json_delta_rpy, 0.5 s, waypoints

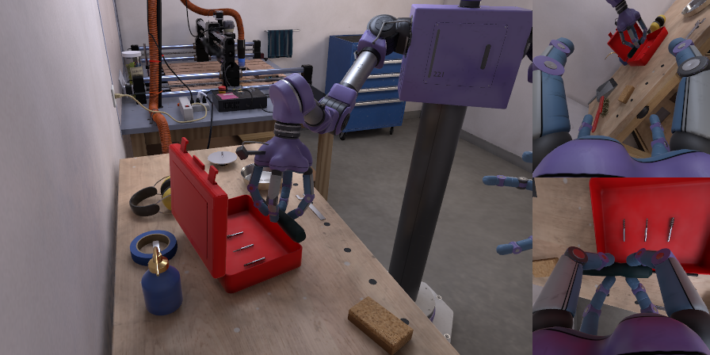R 751 -454 126, 24 -3 -97, -97 3 -24, 38, tips 0 -30 177, 27 -1 176, -2 28 176, -31 1 177. L 729 38 211, 23 -97 -7, -97 -23 0, 195, tips 0 110 179, 110 0 179, 0 -110 179, -110 0 179. Camera 1499 -291 624, -85 -22 -47, -25 97 1

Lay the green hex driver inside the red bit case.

{"right": {"position": {"x": -5.1, "y": -69.1, "z": -36.6}, "rotation": {"roll": -0.9, "pitch": -0.7, "yaw": 1.9}, "grip": 0.12, "thumb": {"thumb_x": -1.0, "thumb_y": 11.1, "thumb_z": -5.7}, "index": {"index_x": -10.5, "index_y": 7.4, "index_z": -5.0}, "middle": {"middle_x": 6.5, "middle_y": -11.0, "middle_z": -5.0}, "ring": {"ring_x": 17.0, "ring_y": -11.8, "ring_z": -9.0}}, "left": {"position": {"x": 0.1, "y": -0.4, "z": 0.3}}}
